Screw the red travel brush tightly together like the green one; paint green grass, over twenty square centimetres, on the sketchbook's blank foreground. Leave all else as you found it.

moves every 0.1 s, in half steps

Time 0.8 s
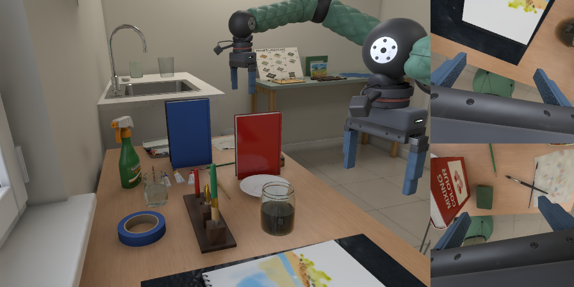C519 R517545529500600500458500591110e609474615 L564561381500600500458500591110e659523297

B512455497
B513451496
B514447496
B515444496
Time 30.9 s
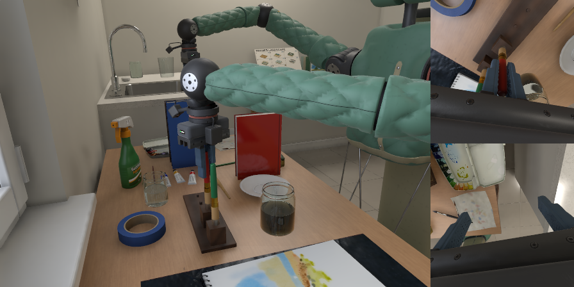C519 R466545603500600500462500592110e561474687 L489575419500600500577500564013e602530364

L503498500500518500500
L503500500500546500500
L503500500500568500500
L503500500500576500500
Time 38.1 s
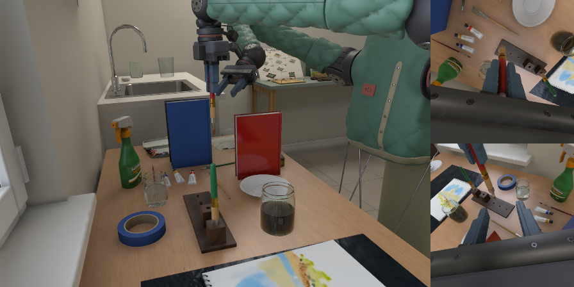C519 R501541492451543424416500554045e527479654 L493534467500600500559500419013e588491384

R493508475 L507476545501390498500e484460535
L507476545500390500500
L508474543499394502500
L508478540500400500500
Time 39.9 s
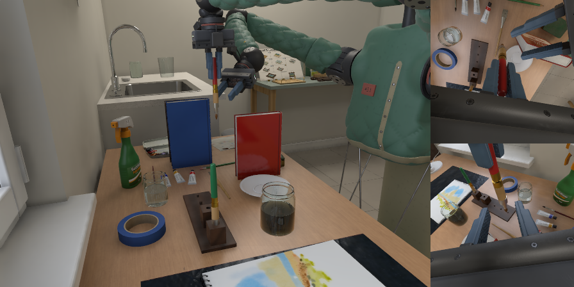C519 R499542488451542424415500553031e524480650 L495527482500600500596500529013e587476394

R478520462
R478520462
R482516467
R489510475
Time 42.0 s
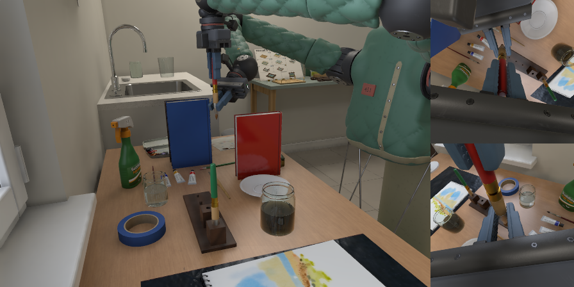C519 R493548479452543424416500554015e518482639 L495527482501600500545499411013e582488392

L503498500502610501500e484534501
L503496500502610501500
L503496500499608502500
L503496500500608500500
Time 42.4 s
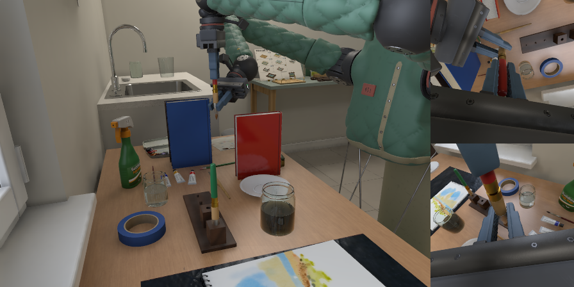C519 R493548479451542424416500554015e518482640 L495527481500600499468500405013e580493391

L503498500502610501500
L503498500502606501500
L503496500502580501500
L503496500500554500500
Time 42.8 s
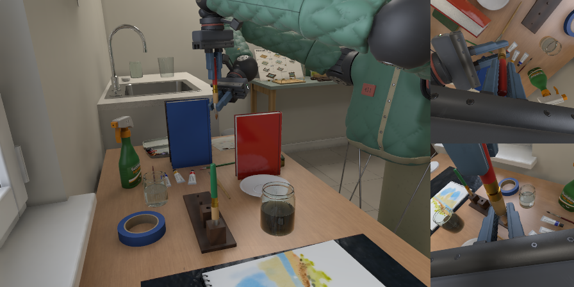C519 R493548479451542424416500554015e518482640 L495527481500600500416500445013e579499391

L503496500500540500500
L503496500502536501500
L503496500502536501500
L503496500500540500500e490512507
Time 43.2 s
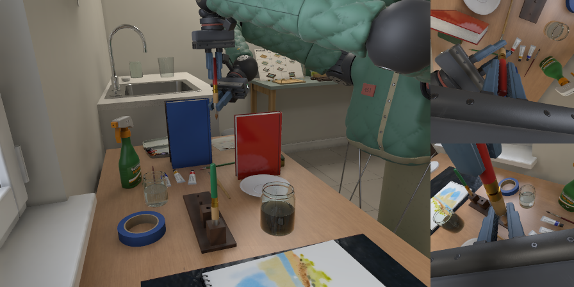C519 R493548479451542424416500554015e518482640 L495527481500600500405500470013e578501391

L503496500500564500500
L502498501500592500500
L503498500502606501500
L503498500500612500500e488524506
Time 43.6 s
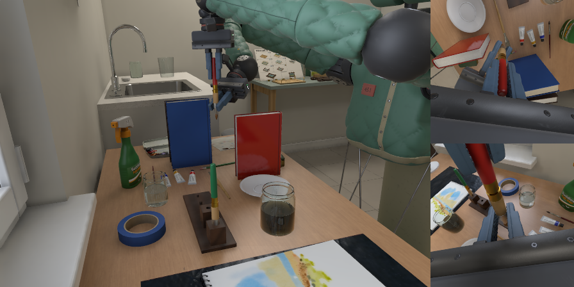C519 R493548479451542424416500553015e518482640 L495527481500600500406500535013e577504391

L503496500500608500500
L504496501500610500500
L503498500500608500500
L503496500500610500500e490516507
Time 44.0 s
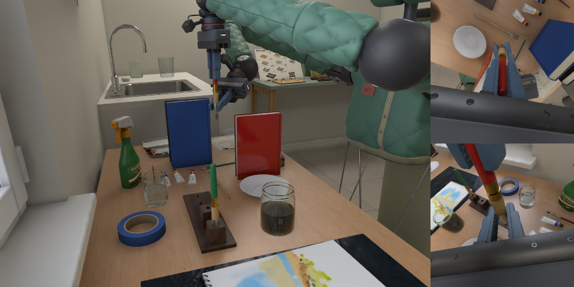C519 R493548479451542423415500553015e518482640 L495527481500600500451500587013e575508392

L503496500500606500500e499488504
L503496500500602500500e499488504
L506496499500578500500
L503496500500554500500
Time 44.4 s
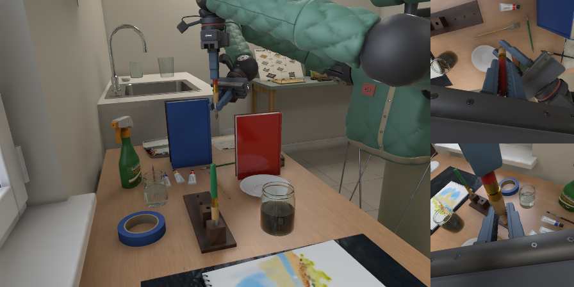C519 R493548479451542424415500553015e518482640 L495527482500600500524500597013e576506391

L503498500500540500500
L503496500500536500500
L504496498500536500500
L504496498500534500500
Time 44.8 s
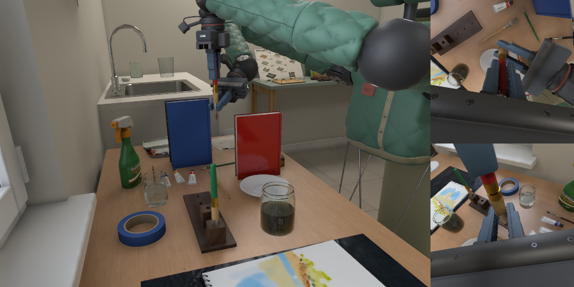C519 R493548479452542424415500553015e518482640 L495527482500600500549500587013e575508392

L504496498500524500500
hold
hold
L503498500500500500510
L503496500500500500508
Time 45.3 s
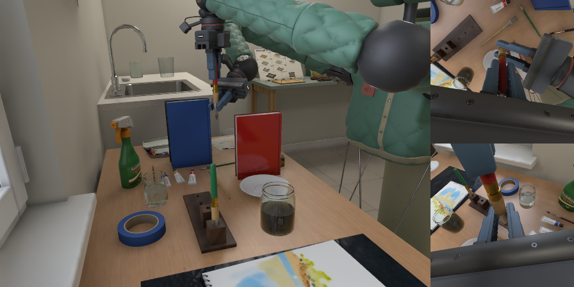C519 R493548479452543424415500553015e518482640 L495527482500600500555500583013e575509392

hold
hold
L503498500500494500500
L503498500500460500500e496498505
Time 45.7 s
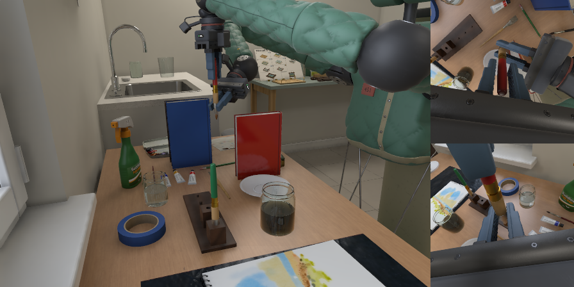C519 R493548479452543424415500553015e518482640 L495527482500600500554500584021e575508392

L504498498500418500500
L504496498500394500500
L504496498500390500500e503482502
L503496500500392500500
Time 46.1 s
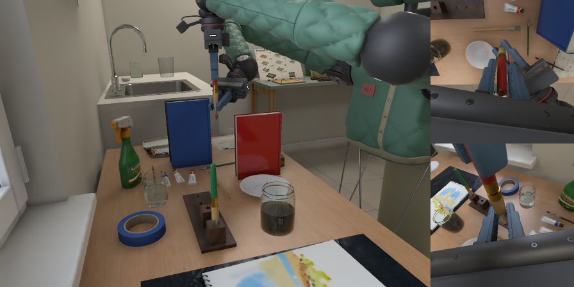C519 R493548479452543424415500553015e518482640 L495527481501600500489500599021e577504391

L503496500502390501500
L503496500502390501500
L504498498500388500500
L504498498500388500500e501482506
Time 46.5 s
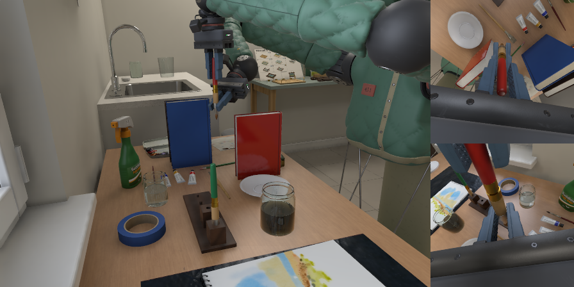C519 R493548479452543424415500553015e518482640 L495527482500600500420500561021e578500391

L503496500500392500500
L503496500500390500500
L503498500500390500500
L502496497499388502500e504478505
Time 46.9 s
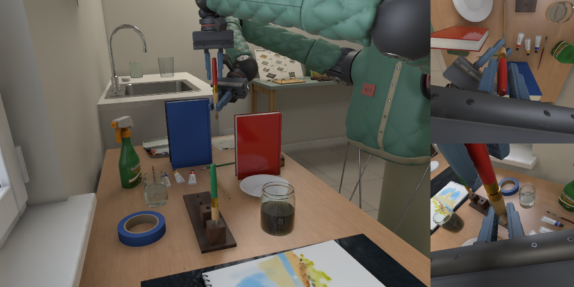C519 R493548479452543424415500553015e518482640 L495527482501600500401501485021e580495391

L504496498499390502500
L503496500500390500500
L503498500500390500500e501480508
L503496500502390501500
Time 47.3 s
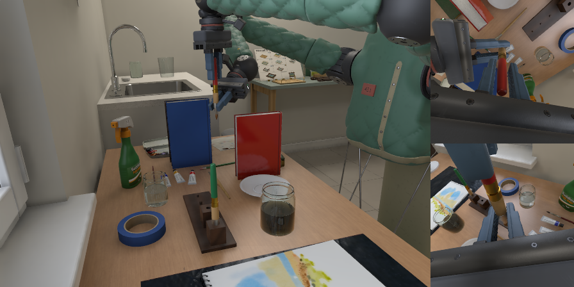C519 R493548479452543424415500553015e518482640 L495528482501600500442500419021e582489392

L504496498500390500500
L503498500500388500500e505474511
L503496500499390502500
L503496500499390502500
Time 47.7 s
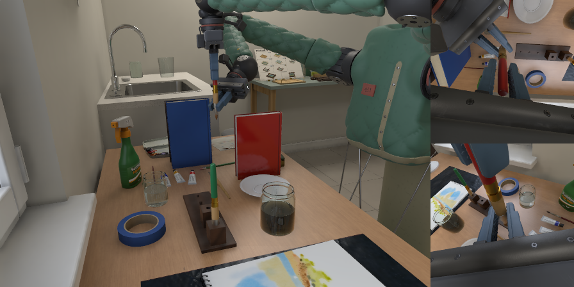C519 R493548479452543424415500553015e518482640 L495527481500600500519500402021e585481393

L503496500500396500500
L503496500500432500500
L504496498500470500500
L504498498
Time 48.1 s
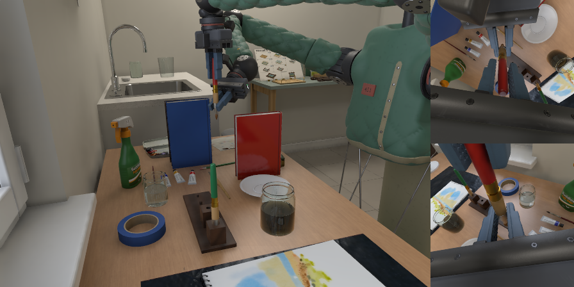C519 R493548479452543424415500553015e518482640 L495527482500600500564499424021e586477394

L502498497502500501479
hold
L503496500
hold
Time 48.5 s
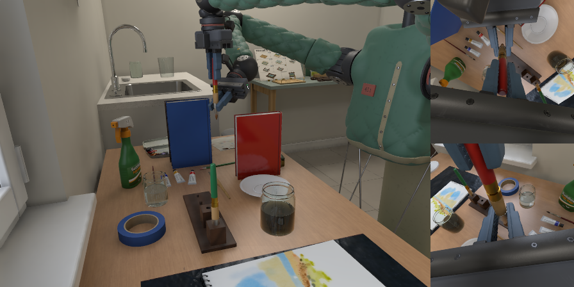C519 R493548479452543424416500553015e518482640 L495527481500600500565500424013e586477394

L504496501500506500500
L503498500500540500500
L503498500500580500500e483532500
L503498500500604500500
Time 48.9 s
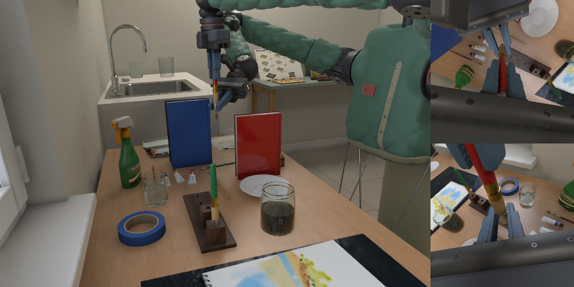C519 R493548479451542424416500554015e518482640 L495527482500600500540500408013e585480393

L503496500500606500500
L503496500500606500500
L503498500500608500500
L504498498500606500500e483536500
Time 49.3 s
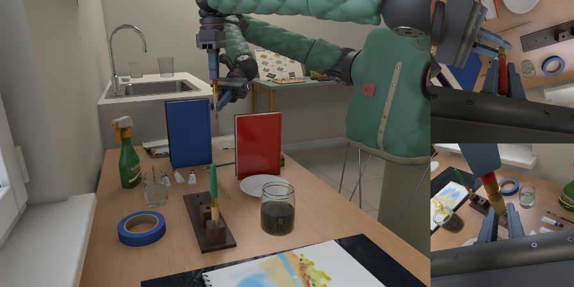C519 R493548479451542424416500554015e518482640 L495527482500600500464500407013e583487392

L504498498500608500500
L504496498500610500500
L503498500500606500500
L503498500500606500500e486530502
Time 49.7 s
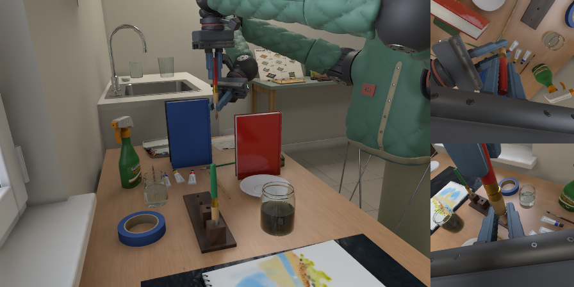C519 R493548479451543424415500553015e518482639 L495527481500600500413500450013e581493391

L503498500500608500500
L503496500500610500500
L503498500500606500500
L504496498500608500500
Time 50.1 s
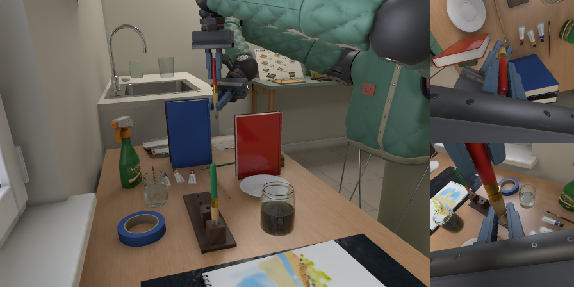C519 R493548479452543424416500554015e518482640 L495527482500600500406500535013e579498391

L504498498500608500500
L503496500500608500500e485528507
L503496500500610500500
L503496500500606500500
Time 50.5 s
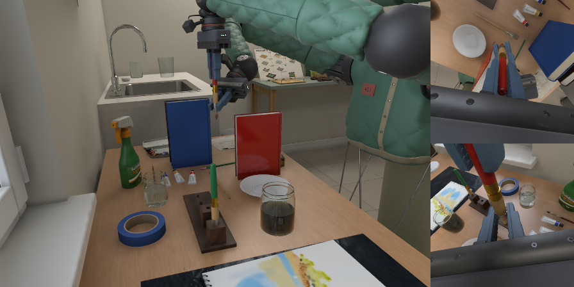C519 R493548479452543424416500554015e518482640 L495527481500600500458500591013e577503391

L503498500500608500500e491518506
L501498498500608500500e498490506
L503496500500604500500e499490504
L503494500500570500500
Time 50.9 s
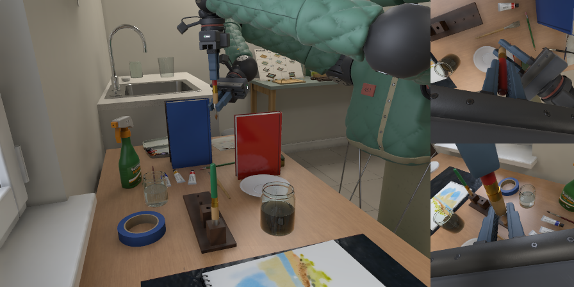C519 R493548479452542423416500554015e518482640 L495527481500600500534500594013e577502391

hold
hold
hold
L503496500502500501510
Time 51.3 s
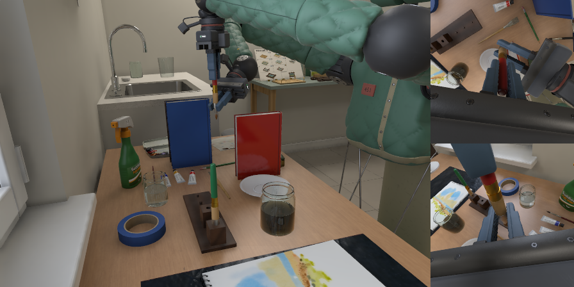C519 R493548479452543423416500554015e518482640 L495528481501600500545500590013e577503391

L503496500502500501508
hold
hold
L503498500500496500500
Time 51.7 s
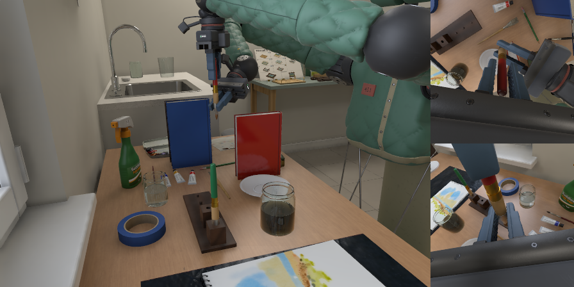C519 R493548479452543424415500553015e518482640 L495527481500600500544500590021e577503391

L503498500500462500500
L504498498500420500500e503484502
L504496498500396500500
L504494498499392502500
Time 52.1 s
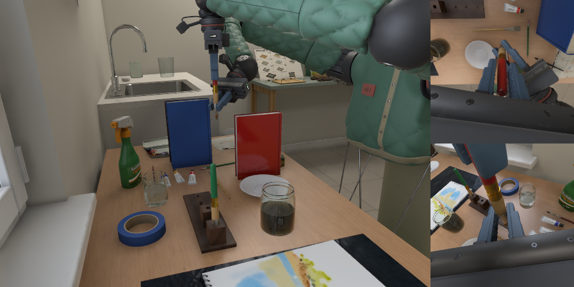C519 R493548479452543424415500553015e518482640 L495528481500600500488500599021e579499391

L503496500500394500500
L503498500500394500500
L503498500500394500500
L503496500500392500500e504478505
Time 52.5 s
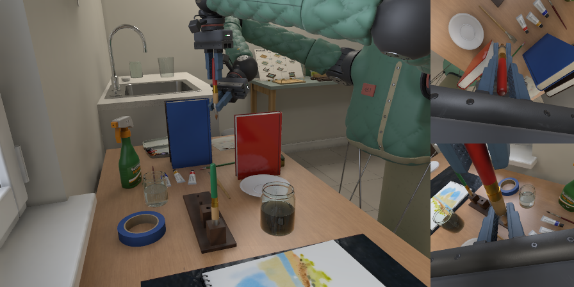C519 R493548479452543424415500553015e518482640 L495528482501600500422501562021e580495391

L503496500502390501500
L504496498499394502500
L504498498500392500500
L503496500500394500500e503478510
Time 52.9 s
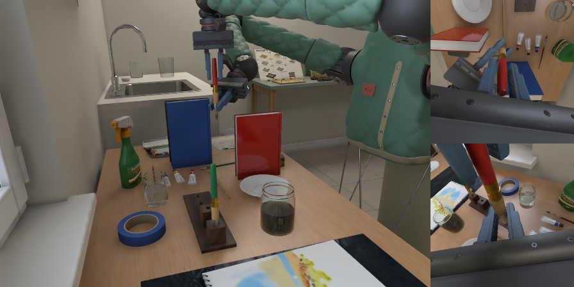C519 R493548479452543424415500553015e518482640 L495528481501600500401501488021e582489392

L503496500500394500500
L503496500499394502500
L503496500500394500500e503476510
L503498500502390501500
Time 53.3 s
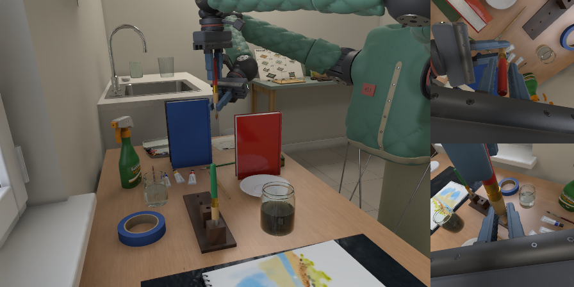C519 R493548479452543424415500553015e518482640 L495527482501600500438500422021e584482393

L503496500500392503500
L504498498500392500500
L504496498500392500500e504468518
L503496500500394500500
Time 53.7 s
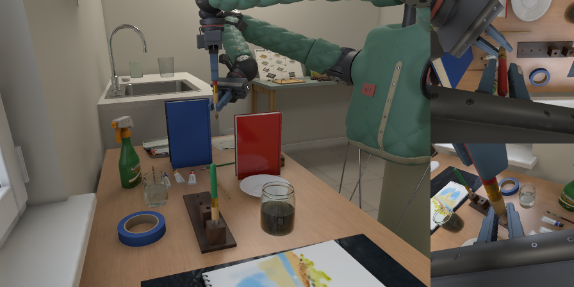C519 R493548479452543424415500553015e518482640 L495528481500600500511500401021e587475394

L503494500500392500500
L503496500500392500500
L502498497500392500500
L503496500500398500500e502468524
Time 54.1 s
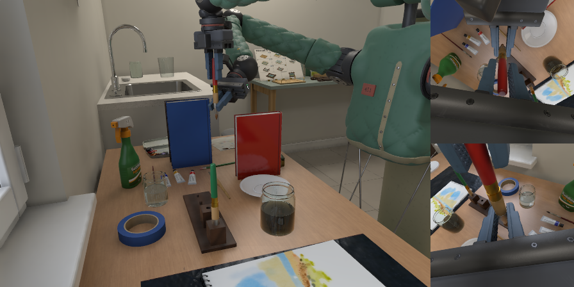C519 R493548479452543424415500553015e518482640 L495528481500600500578500438021e590467397

L503496500500432500500
hold
L504498498500496500500
L504498498500500500479
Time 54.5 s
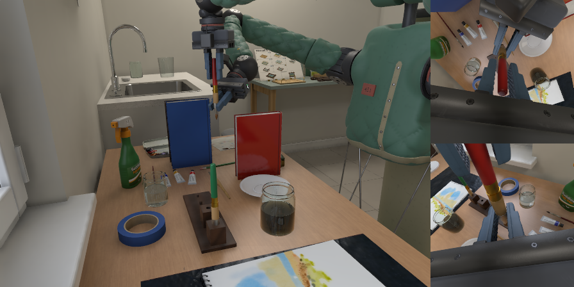C519 R493548479452543424415500553015e518482639 L495527481500600500590500456021e591463399

hold
hold
hold
hold
hold
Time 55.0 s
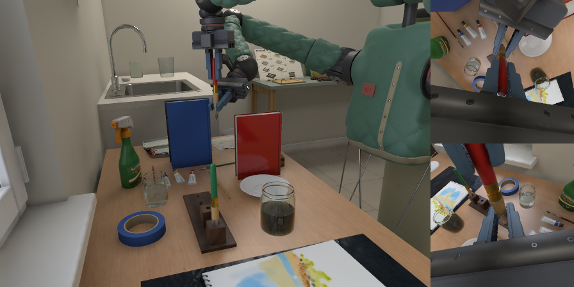C519 R493548479452543424416500553015e518482640 L495528481500600500590500456013e591463399

L503496500500544500500
L501496498500586500500
L501498498500604500500
L501498498500606500500e477546491
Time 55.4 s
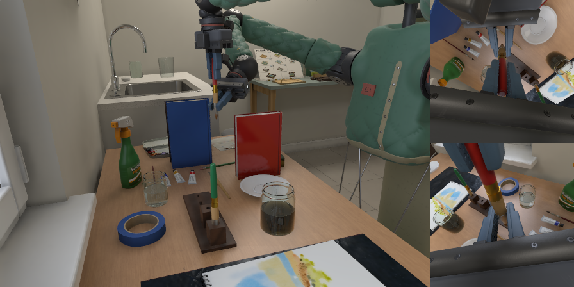C519 R493548479452542424416500554015e518482639 L495527481501600500558499419013e589469397

L503498500500608500500
L504496501500606500500
L503496500502606501500
L503498500502606501500e480542493
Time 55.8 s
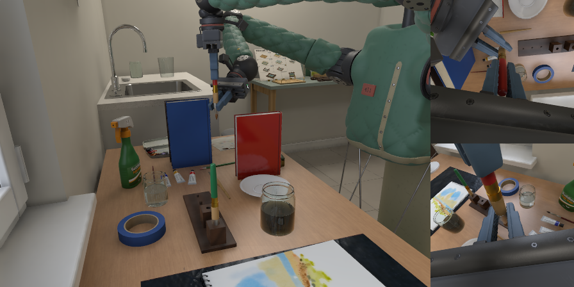C519 R493548479451542423416500554015e518482640 L495527482500600499483499401013e586477394

L501498498500606500500
L503496500500608500500
L503498500501606498500
L503498500503606500500e481540499
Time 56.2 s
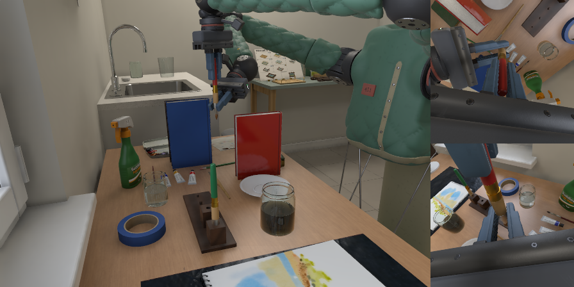C519 R493548479452542423416500554015e518482640 L495528482500600499419500442013e583484393

L503496500500606500500
L503496500500606500500
L503498500500608500500
L503498500501606498500e484534501
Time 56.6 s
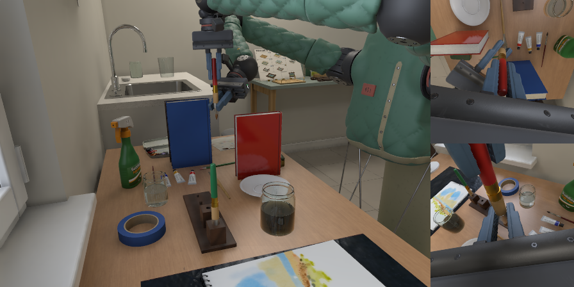C519 R493548479452542424416500554015e518482640 L495528482500600499401500515013e581491392

L503496500501600498500
L503496500500590500500
L503498500500580500500
L503496500500570500500
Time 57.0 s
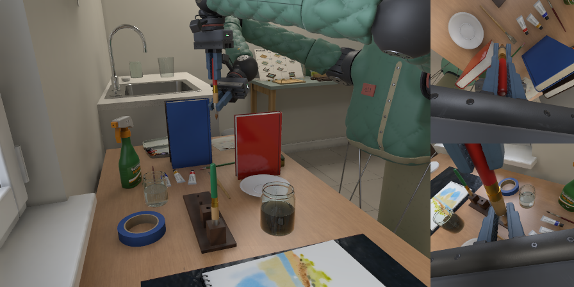C519 R493548479451542424416500554015e518482640 L495528481500600499431501572013e580495391

L503496500501564498500
L503496500501554498500
L503496500502550501500
L504498498502546501500e493512503
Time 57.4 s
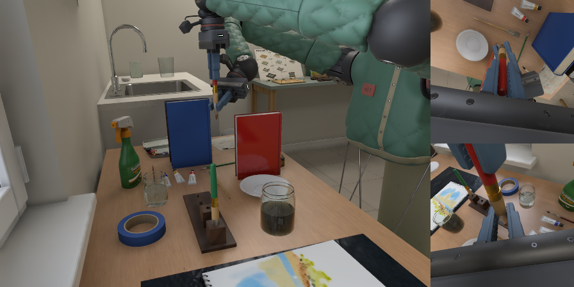C519 R493548479451542424416500554016e518482640 L495528482501600500466501594013e578499391

L504498498500542500500
L503496500500538500500e498492506
L503498500500538500500e504480505
L503496500500536500500
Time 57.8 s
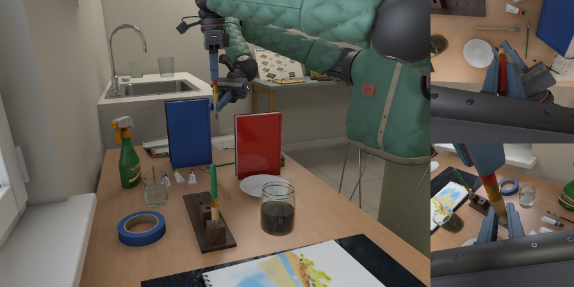C519 R493548479451543424416500554016e518482640 L495528481501600500495500600013e580496391

L504496498500522500500
L503498500500510500500
hold
hold
